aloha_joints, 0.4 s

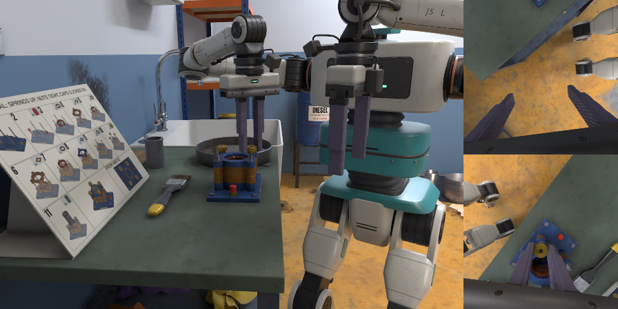R joints 100 47 -80 115 -76 103 10, 386 -183 122, 0 0 -100, 87 -49 0, 27. L joints 106 22 -86 92 106 -99 -19, 443 66 144, 0 0 -100, -100 1 0, 106. Torso joints 301. Base. Camera 1064 267 331, -77 -58 -27, -59 80 -2
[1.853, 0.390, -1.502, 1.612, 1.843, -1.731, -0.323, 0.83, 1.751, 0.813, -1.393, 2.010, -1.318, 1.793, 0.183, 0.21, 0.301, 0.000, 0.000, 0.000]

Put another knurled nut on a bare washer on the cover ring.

[1.853, 0.389, -1.502, 1.612, 1.843, -1.731, -0.323, 0.83, 1.732, 0.818, -1.403, 2.021, -1.340, 1.777, 0.183, 0.00, 0.301, 0.000, 0.000, 0.000]
